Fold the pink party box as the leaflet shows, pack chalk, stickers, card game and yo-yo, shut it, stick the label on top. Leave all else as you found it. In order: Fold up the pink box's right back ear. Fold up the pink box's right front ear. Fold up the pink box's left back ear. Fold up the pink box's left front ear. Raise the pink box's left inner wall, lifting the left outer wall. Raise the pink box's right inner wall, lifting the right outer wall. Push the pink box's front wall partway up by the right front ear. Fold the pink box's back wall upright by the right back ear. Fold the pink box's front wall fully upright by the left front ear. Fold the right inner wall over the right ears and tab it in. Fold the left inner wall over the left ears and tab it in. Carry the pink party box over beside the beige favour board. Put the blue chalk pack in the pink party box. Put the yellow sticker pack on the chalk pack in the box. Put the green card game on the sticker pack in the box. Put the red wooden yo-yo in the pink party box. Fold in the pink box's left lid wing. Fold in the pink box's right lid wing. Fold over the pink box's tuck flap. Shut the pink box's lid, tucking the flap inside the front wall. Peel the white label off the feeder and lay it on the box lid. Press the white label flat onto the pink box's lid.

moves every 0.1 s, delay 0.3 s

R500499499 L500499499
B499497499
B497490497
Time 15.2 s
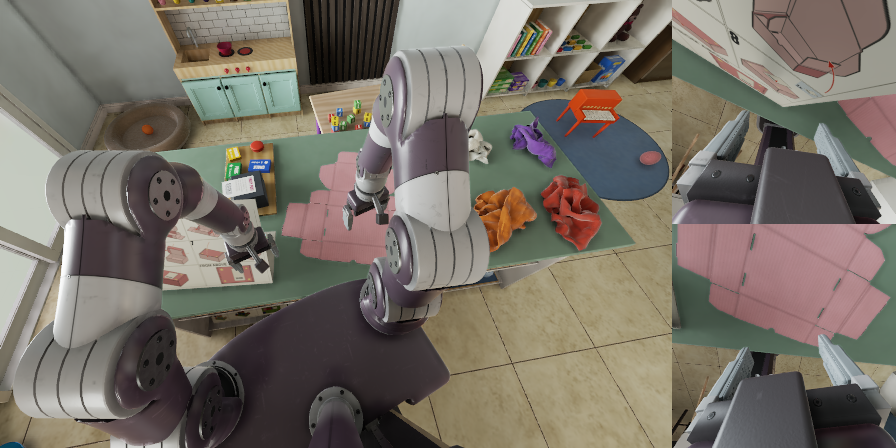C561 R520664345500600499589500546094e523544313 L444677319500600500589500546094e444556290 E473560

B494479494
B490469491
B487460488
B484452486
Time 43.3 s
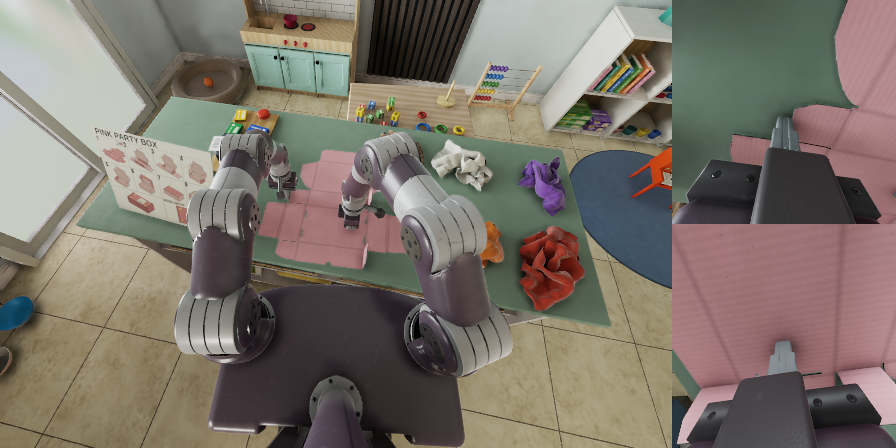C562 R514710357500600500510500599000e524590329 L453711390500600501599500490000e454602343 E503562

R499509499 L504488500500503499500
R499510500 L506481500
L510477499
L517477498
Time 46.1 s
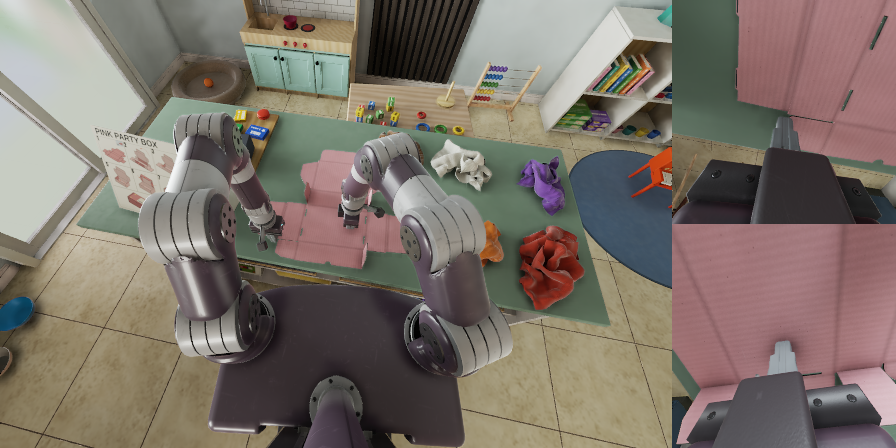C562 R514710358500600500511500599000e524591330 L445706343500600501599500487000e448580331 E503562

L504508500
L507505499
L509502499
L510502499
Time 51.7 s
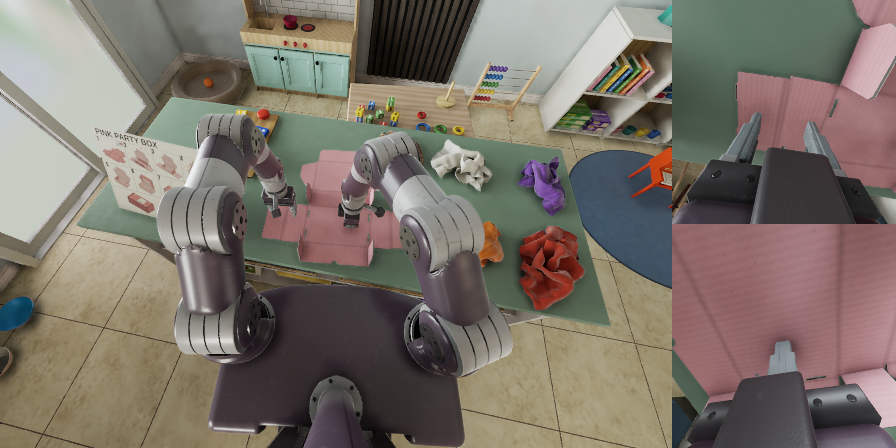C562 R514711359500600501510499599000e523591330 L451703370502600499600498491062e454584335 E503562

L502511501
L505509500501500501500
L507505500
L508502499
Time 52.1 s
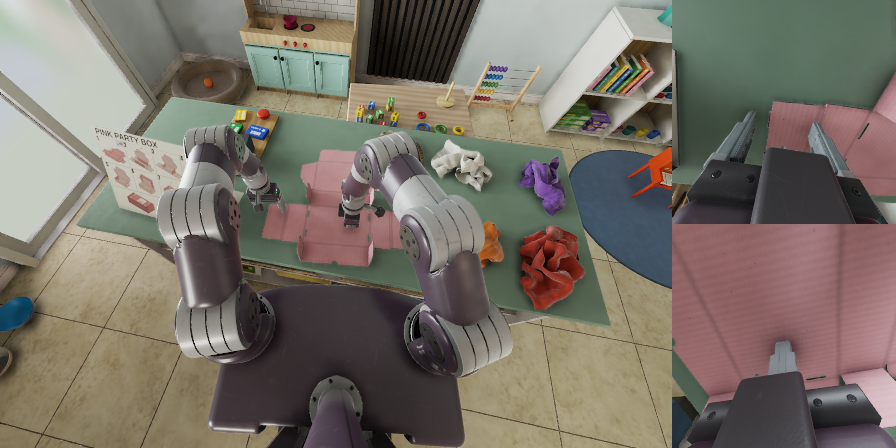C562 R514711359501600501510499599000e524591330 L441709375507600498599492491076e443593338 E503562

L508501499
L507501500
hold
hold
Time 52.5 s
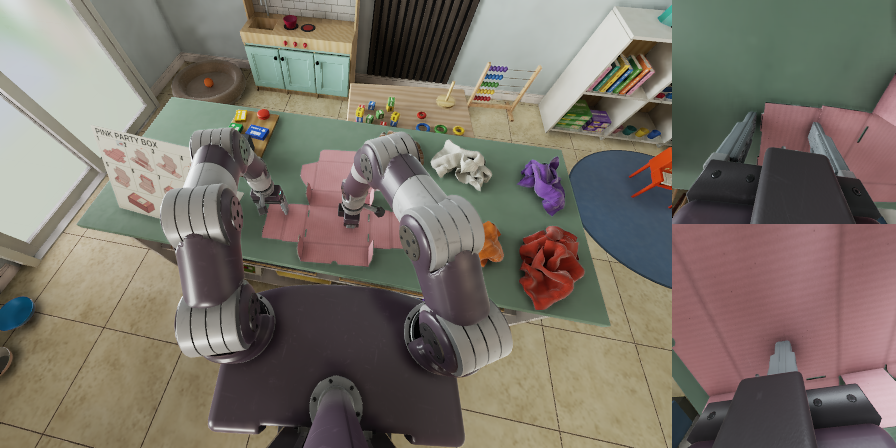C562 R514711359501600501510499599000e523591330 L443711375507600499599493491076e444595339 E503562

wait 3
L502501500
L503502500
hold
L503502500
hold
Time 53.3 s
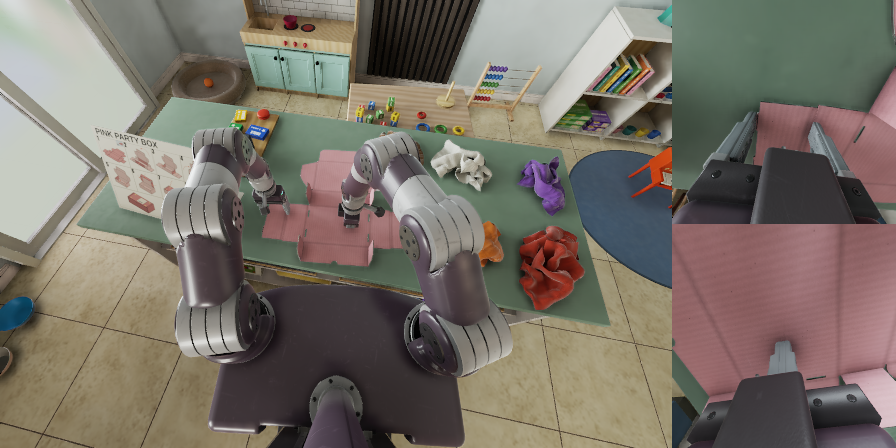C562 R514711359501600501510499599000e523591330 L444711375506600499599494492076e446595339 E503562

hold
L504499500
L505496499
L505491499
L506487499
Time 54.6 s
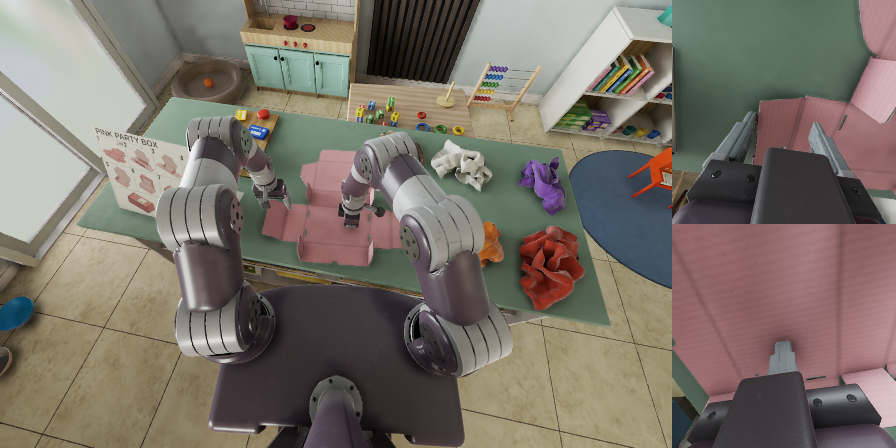C562 R514711359501600501510499599000e524591330 L447702375505600500599495491077e448587337 E503562

L517486498
L525482497
L530483497
L529489497499500498500
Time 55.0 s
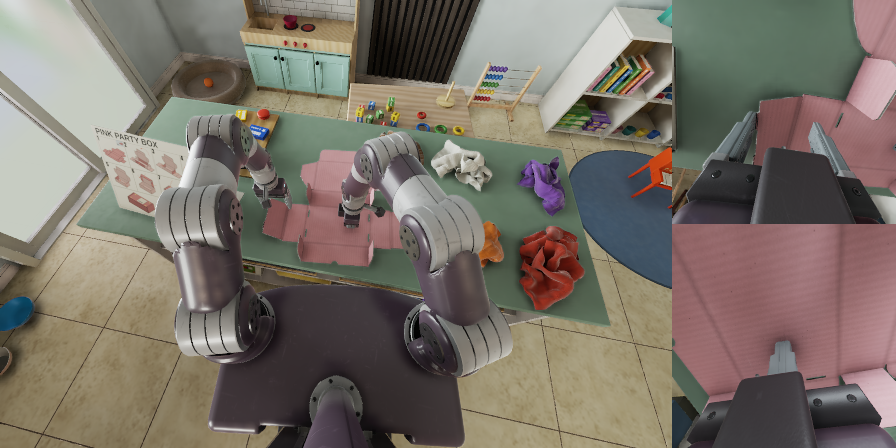C562 R514711359501600501510499599000e524591330 L449700375505600500599495492077e449585337 E503562

L521495498
L497499500
L474502502
L463511503
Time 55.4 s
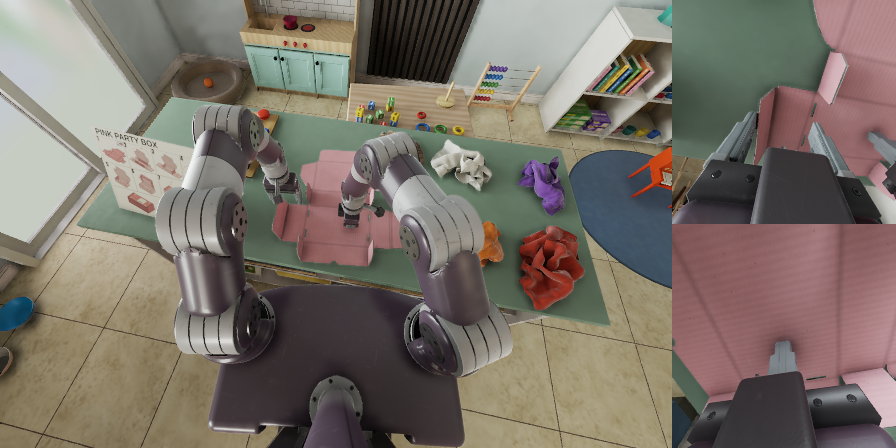C562 R514711359500600501510499599000e523591330 L458693374505600500600495492076e454579334 E503562

L465522503
L477530502
L490530502
L503521500
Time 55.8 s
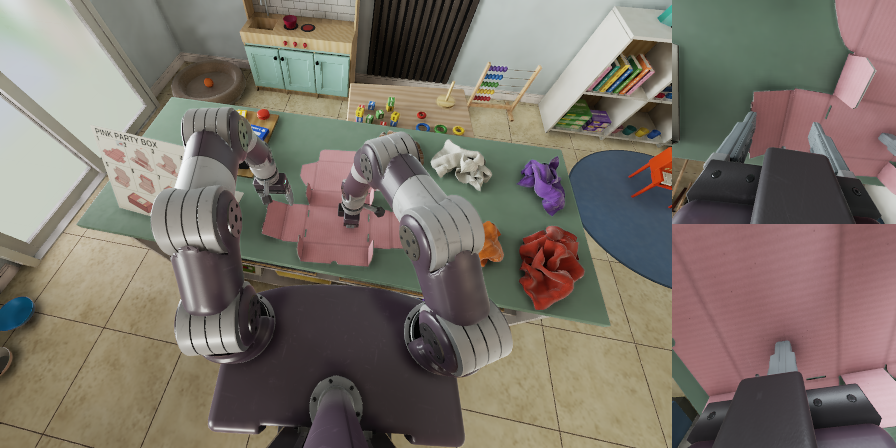C562 R514711359500600501510499599000e523591330 L448696374507600499599493492076e449581335 E503562

L511508499
L512495499
L510486500500500500494
L512481500500500501500
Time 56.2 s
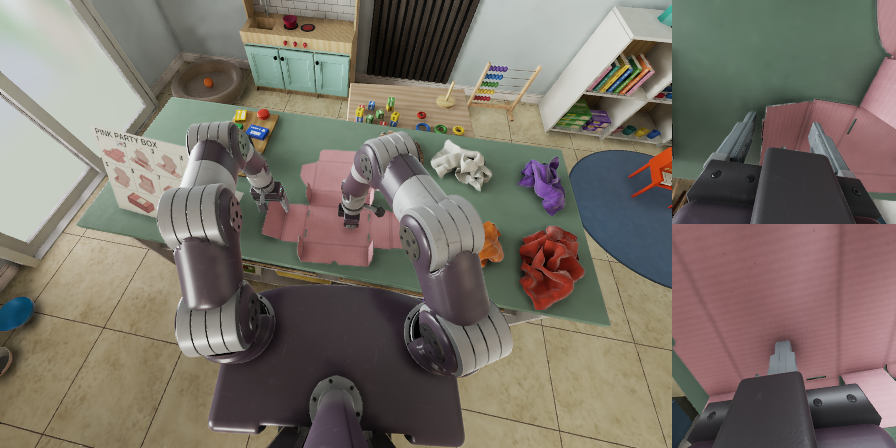C562 R514711359500600501510499599000e524591330 L445706374507600499599493492076e445590338 E503562

L516482499500500502485
L514489499500500504500
L509497500500500506468
L505500501
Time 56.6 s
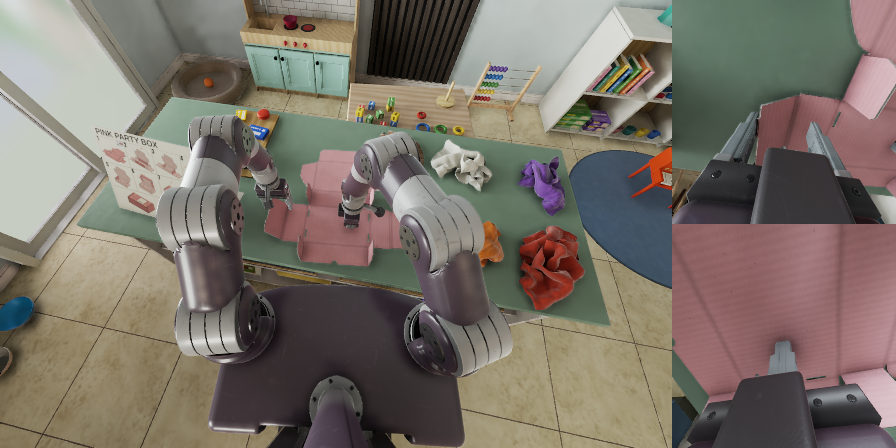C562 R514711359501600501510499599000e524591330 L450700374506600499600494492057e449586337 E503562

L504501501500500501475
L502499501
L502495500
L505486500
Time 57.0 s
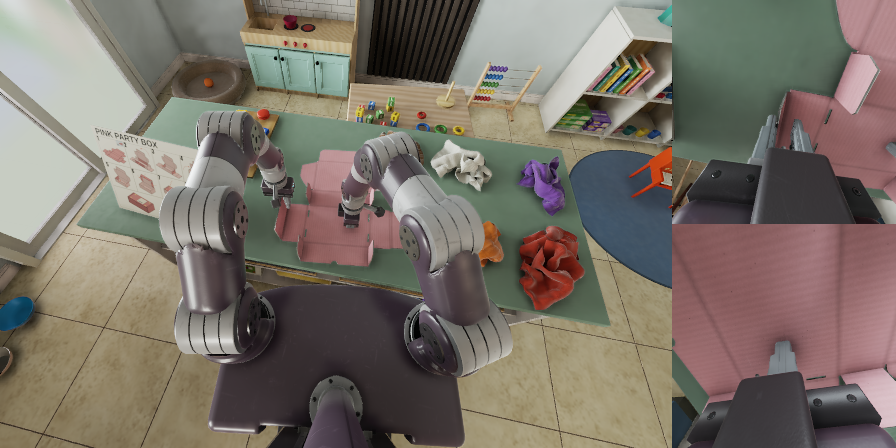C562 R514711359500600501510499599000e523591330 L453698374500600500600500492008e454583336 E503562

L508478500
L516472499
L524470498
L532474498
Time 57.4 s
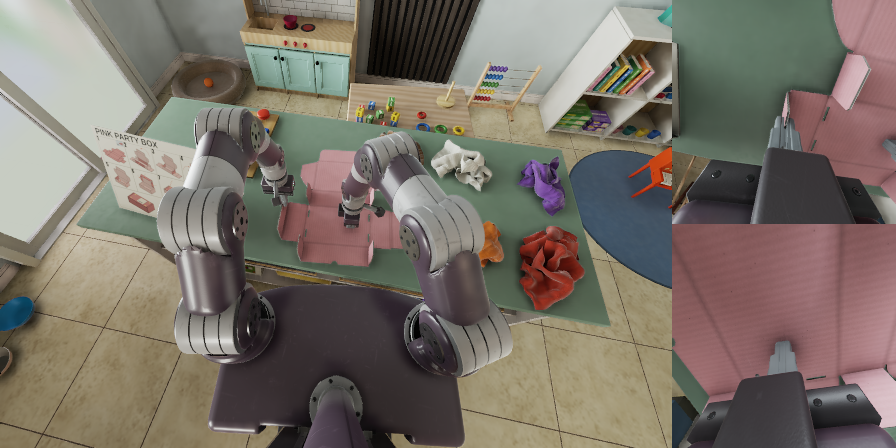C562 R514711359501600501510499599000e524591330 L454694374499600500600501492002e455580335 E503562

L536481497
L536490497
L532497498
L522501498
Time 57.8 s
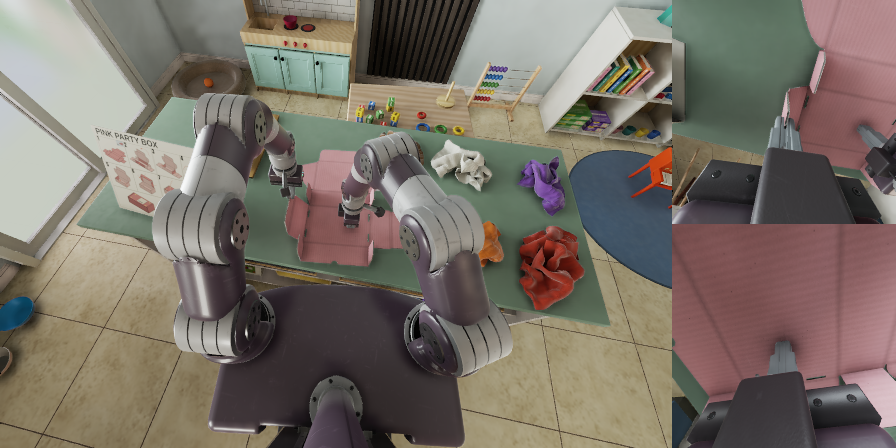C562 R514711359501600501510499599000e524591330 L464682374498600500600502492002e460571331 E503562

L512503499
hold
L502502500
hold
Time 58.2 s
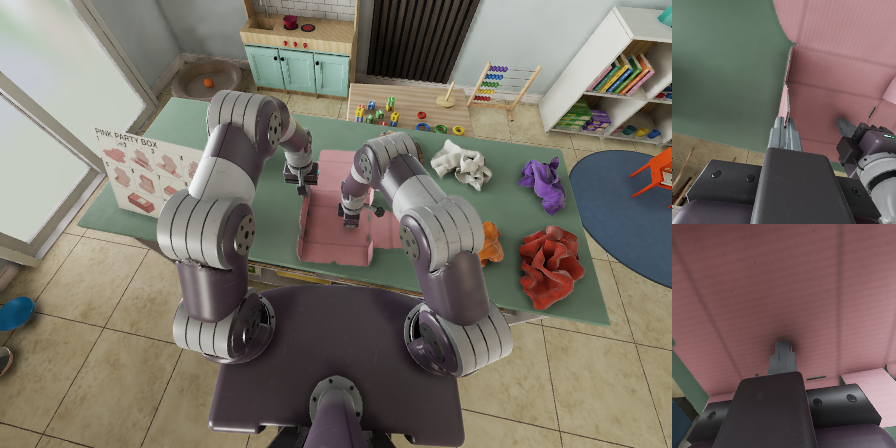C562 R514711359500600501510499599000e523591330 L474679373499600500600501492002e466569329 E503562

hold
L499500500500500500512
L497495500500500500520
L495483501
L496475500500503499508
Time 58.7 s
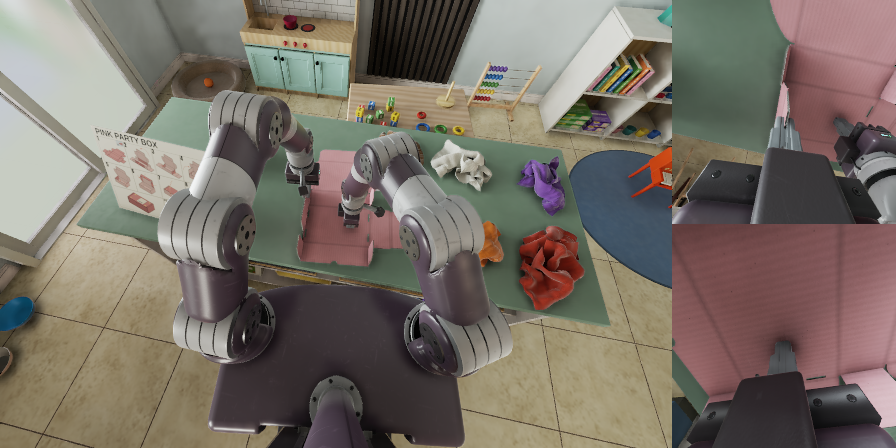C562 R514711359500600501510499599000e523591330 L475679372500600500600500492002e467569329 E503562

L508489493500521500500
L522513486499541500485
L527540484499551500500
L523560484500554500476
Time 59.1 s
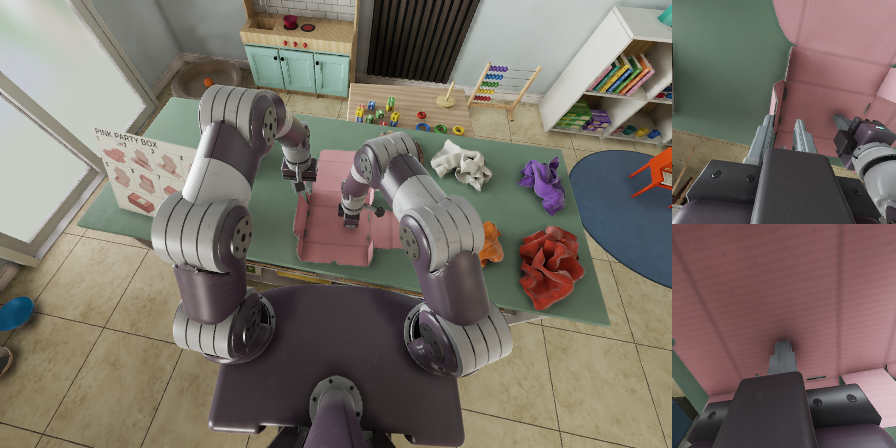C562 R514711359500600501510499599000e523591330 L473673372500600500599500490030e465565326 E503562

L515566485500556500500
R503508499499503500500 L507562487500555499500
R517494501499516500500 L503546492500552499500
R534479503500531500520 L500529495501545500500
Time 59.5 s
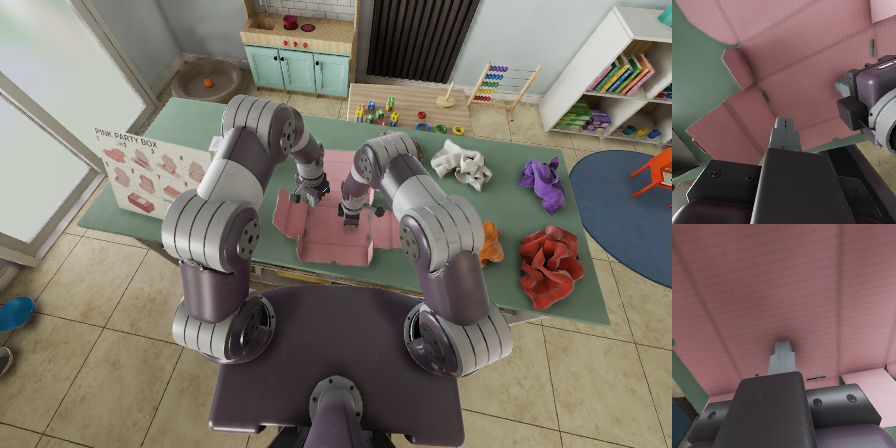C562 R514711359500600501510499599000e523591330 L483688366499600500570500428000e472573328 E503562

R539477504501536501500 L501516497501527500500
R536487501500535500527 L501509497
R533494501500534500500 L500506498
R532497502500534500514 L499506500
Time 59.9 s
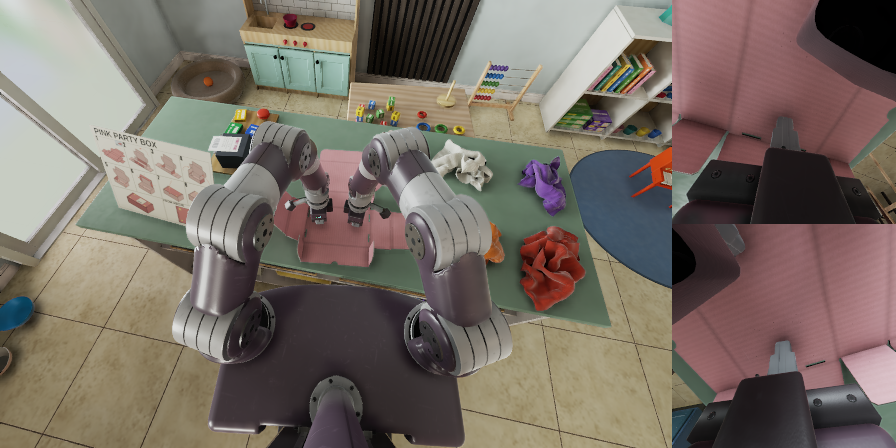C562 R521707359500600500532500595000e529586329 L485708360499600500500500400000e476588331 E503562

R532498502500533500500 L499507500500500500500
R533499501499532499514 L499509500
R535500502499534499500 L499509500500500500500
R538501504500535500514
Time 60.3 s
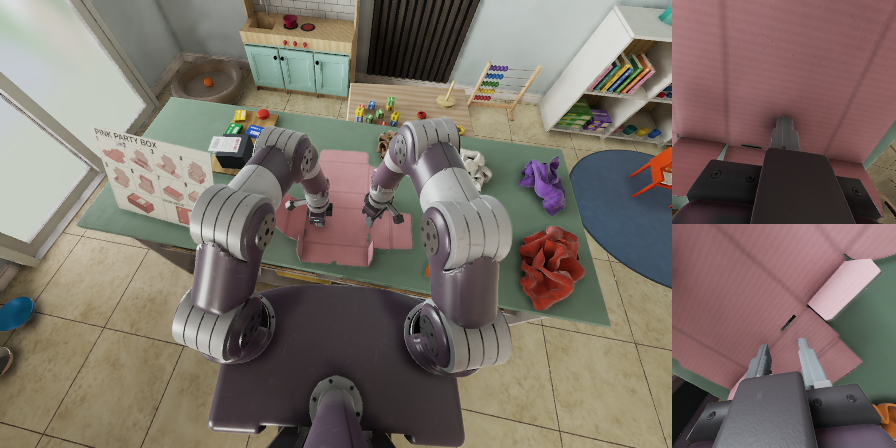C562 R535703360499600501575500566041e539583330 L484711361500600500492500400000e476590333 E503562

R544507506500534504500
R546513507499530507507
R531514505499519505500
R510512503
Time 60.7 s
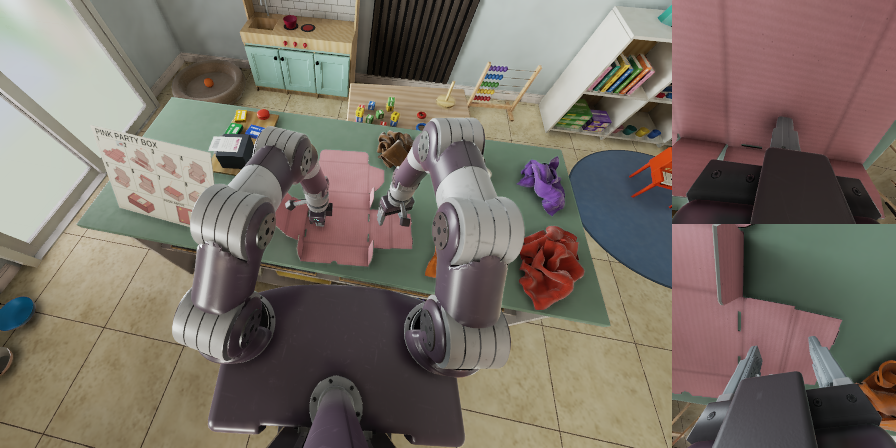C562 R550703362499600500598501521069e549583332 L484711361500600500492500400000e476590333 E503562

R497510501
R494508500
R493505501
R491503501
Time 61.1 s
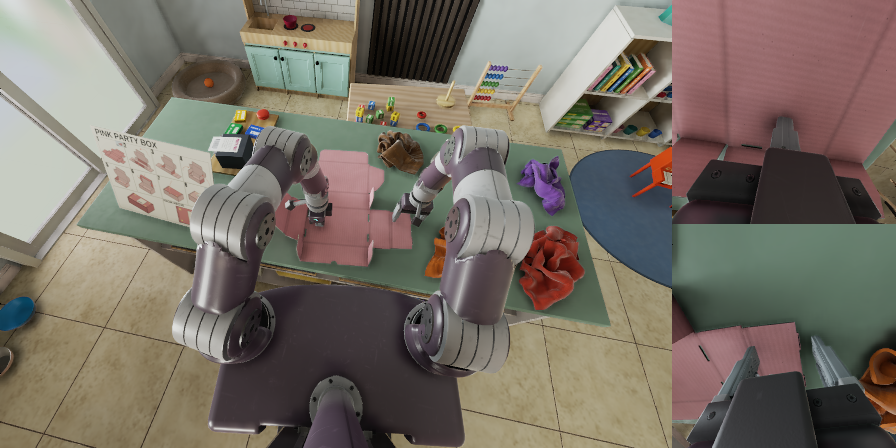C562 R563709363492600500599508491076e561589333 L484711361500600500492500400000e475590333 E503562

R490503501
R490503501
hold
hold
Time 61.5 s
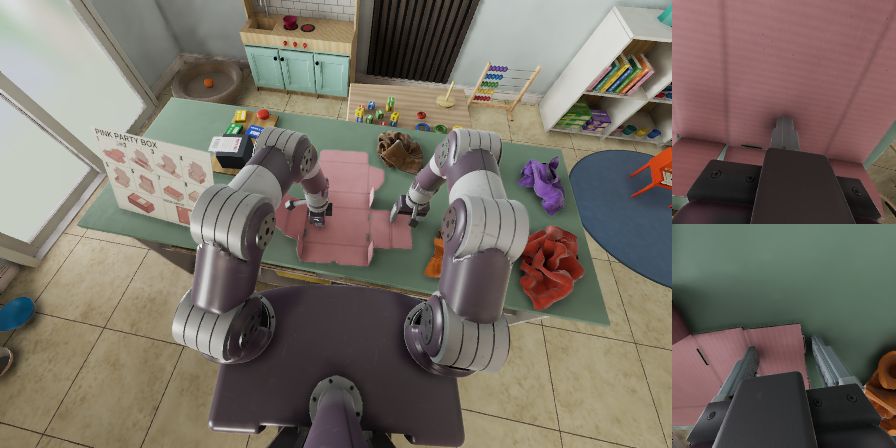C562 R561711364494600500599506491077e559591334 L484711362500600500492500400000e475590334 E503562

R497502501
hold
hold
R497500501
R497497501
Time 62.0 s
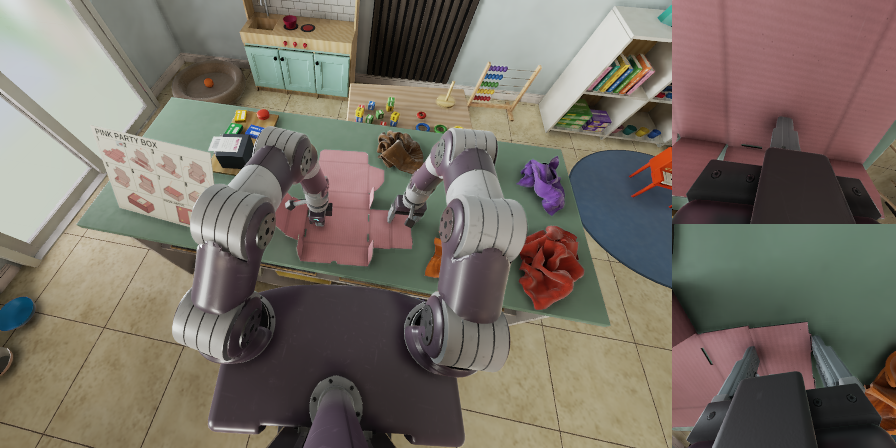C562 R559711364495600500599505492077e557591334 L484711361500600500492500400000e475590334 E503562

R496492501
R495487501
R493482501
R490480501
R485479501
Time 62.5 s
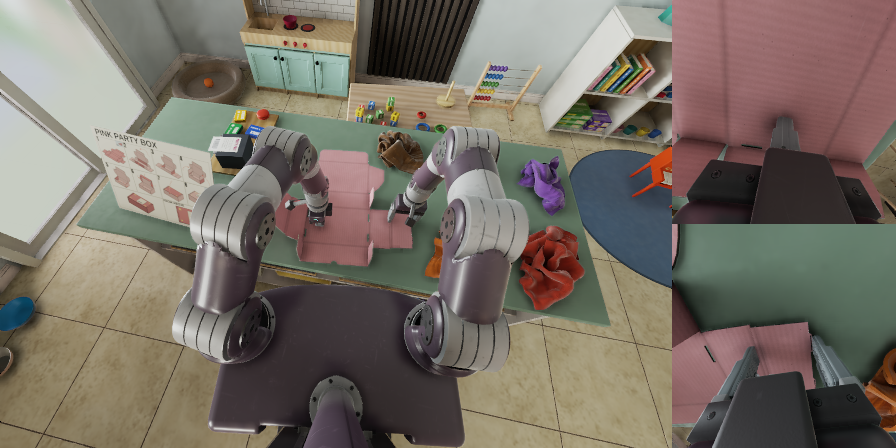C562 R559709363494600500599506491077e557589333 L484711361500600500492500400000e475590333 E503562

R483481501
R487489501
hold
hold
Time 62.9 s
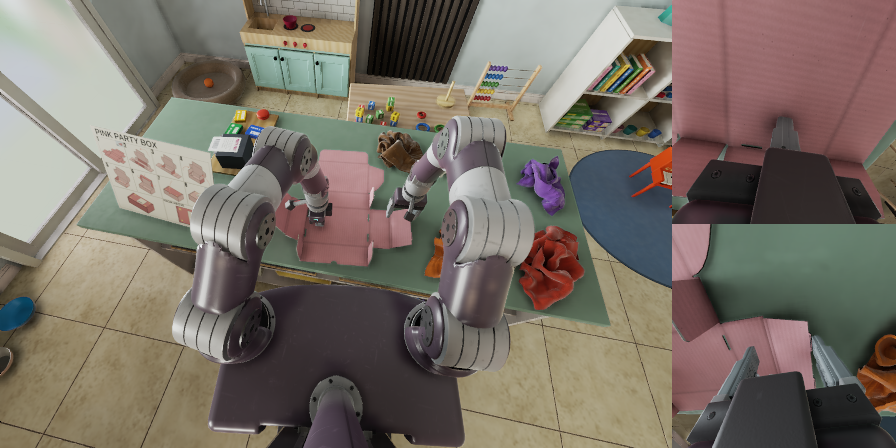C562 R556700364494600500599506491077e555582331 L484711361500600500492500400000e475590333 E503562

hold
R490496501 L500510500
R485490501 L500511499
R482491502 L500512499
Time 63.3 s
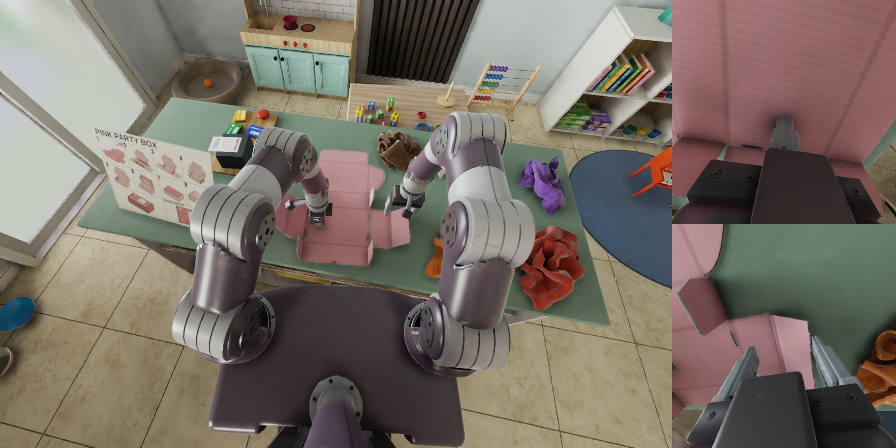C562 R554698364494600500599506491077e554580331 L484711361500600500492500400000e475590334 E503562

R481493502
R480495502 L501513499
R484497502
R504499502
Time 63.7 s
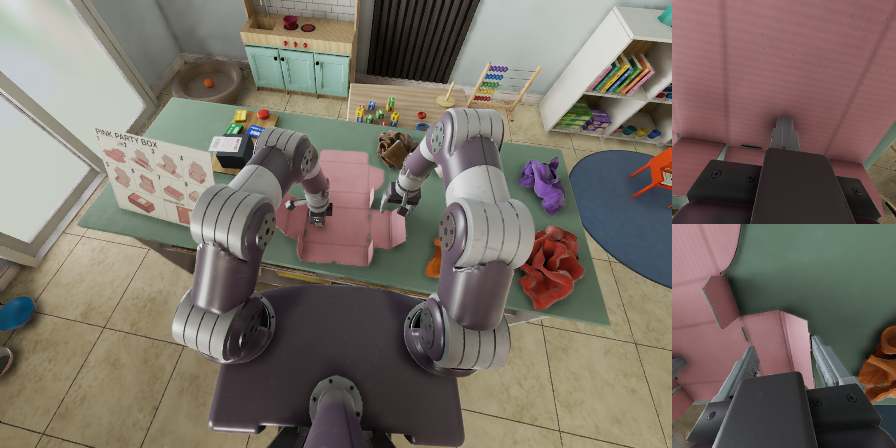C562 R550694365494600501599506491076e551577330 L484711362500600500492500400000e476590334 E503562

R526502503
R537512503
R536522501
R524529500
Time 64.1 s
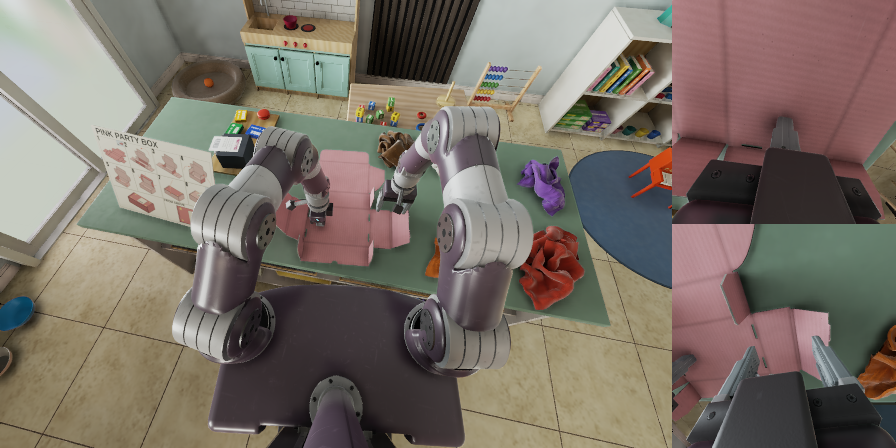C562 R549693365494600500599506492076e550576330 L485711362500600500492500400000e476590334 E503562

R510530500
R498521501
R490508501
R489495501
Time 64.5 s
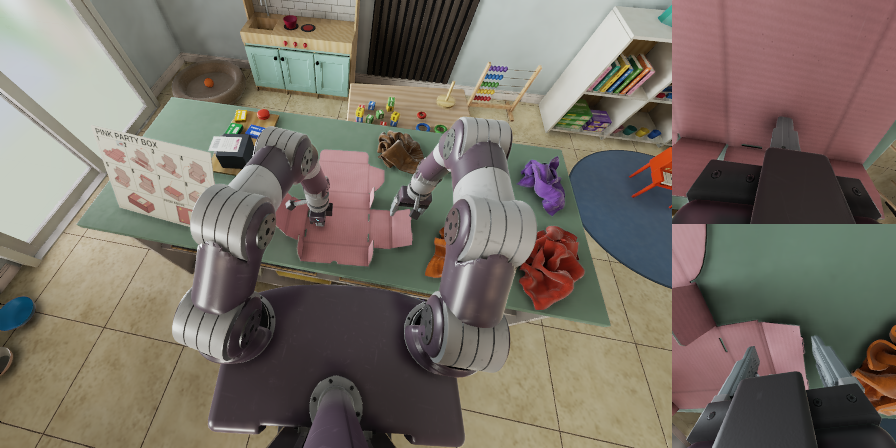C562 R561702365493600500599507492076e559583332 L484711361500600500492500400000e476590333 E503562

R491487501501500500494
R488482502500500499500
R484482502499500498481
R487490502499500496500
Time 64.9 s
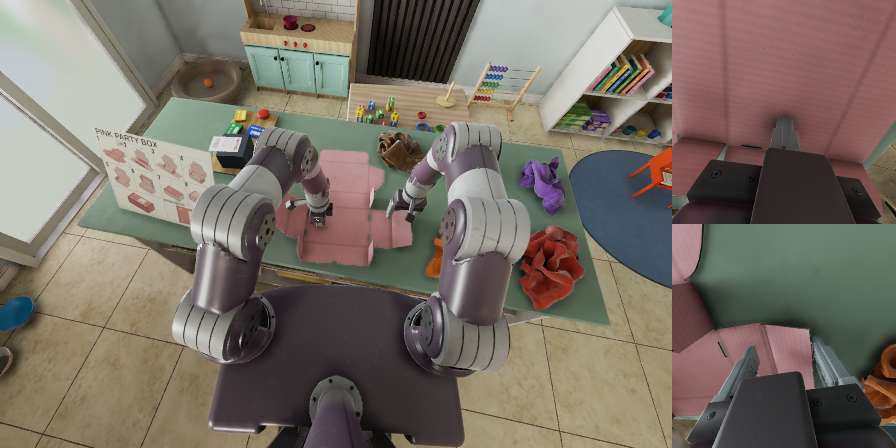C562 R558704365493600501599507492076e557587333 L485711361500600500492500400000e476590334 E503562

R491498501499500495468
R495501501500500496500
R496501502500500499475
R498499501
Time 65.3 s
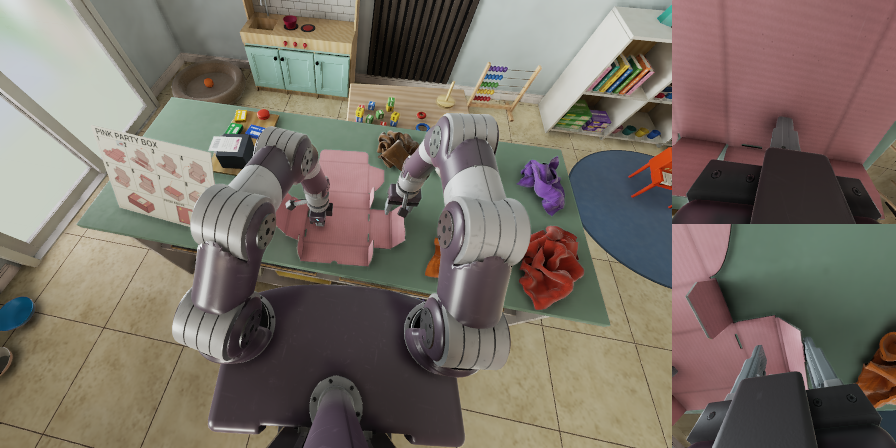C562 R552698366498600500600502492040e552581332 L485711362500600500492500400000e476590334 E503562

R498495501
R496486501
R492478502
R484473502
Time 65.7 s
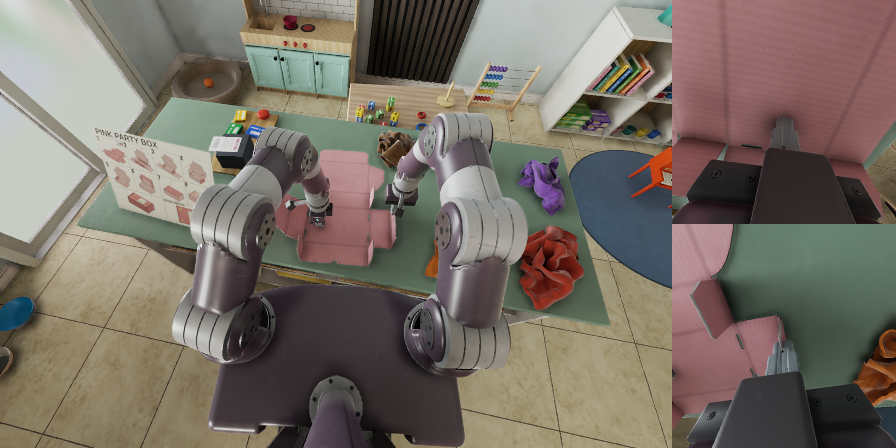C562 R551698366500600500600500491002e549580331 L484711362500600500492500400000e476590334 E503562

R476470502
R469474503
R465481503
R465490503
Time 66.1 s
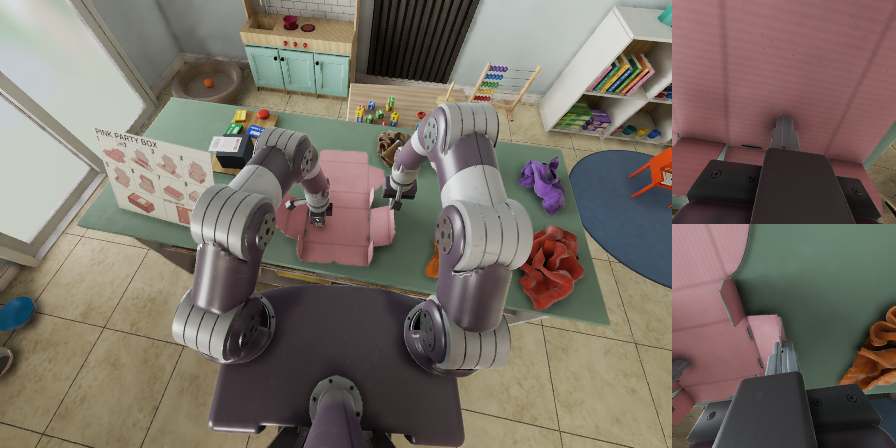C562 R547687366502600500600498491002e547573329 L484711362500600500492500400000e476590334 E503562

R469497502
R478501501
R488502501
hold
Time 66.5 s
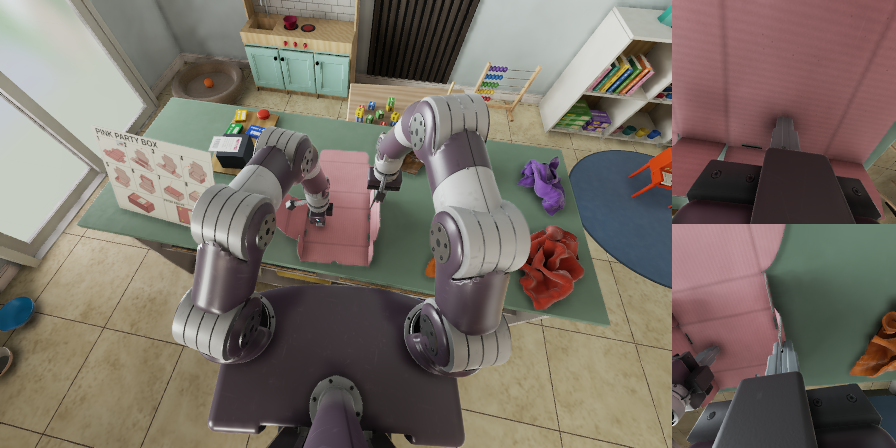C562 R534679368501600500600499491002e540568325 L485711362500600500492500400000e476590334 E503562

hold
hold
R502499500499500500512
R504494500499500500520
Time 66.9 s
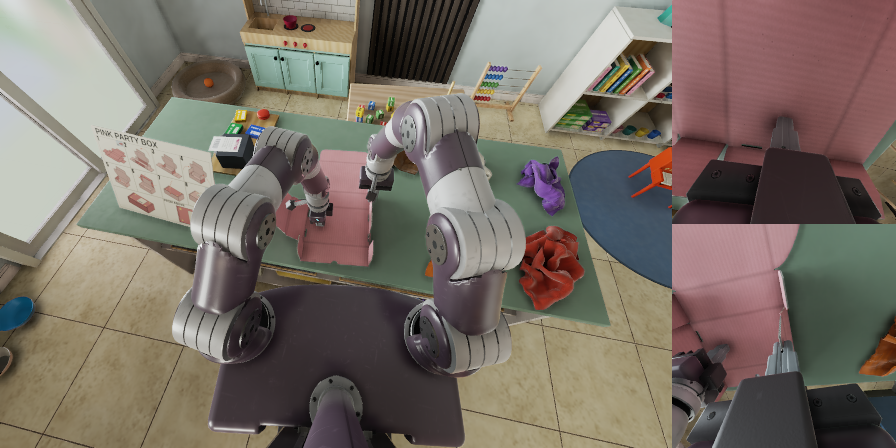C562 R530680368501600501600500491002e536568325 L485711361500600500492500400000e476590334 E503562

R506482500
R506473496500500501508
R501480475
R496494451500500500485
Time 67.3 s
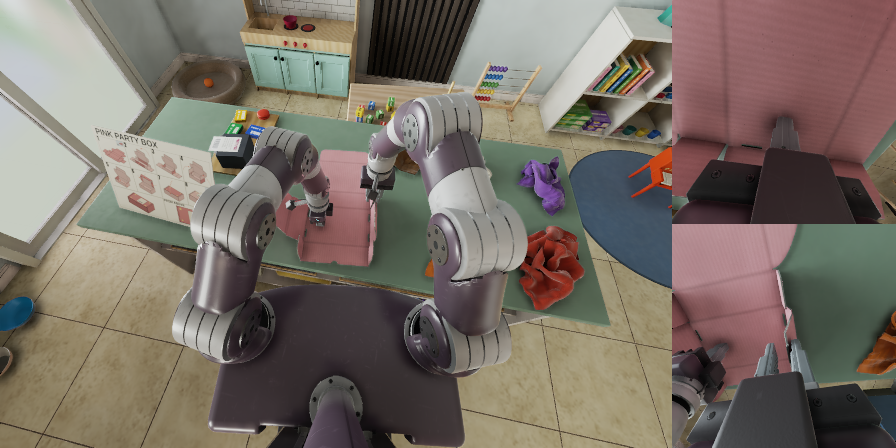C562 R531678367501600500600499491022e537567325 L485711361500600500492500400000e476590333 E503562

R494507433
R494517425499500500479
R495530425
R496541431
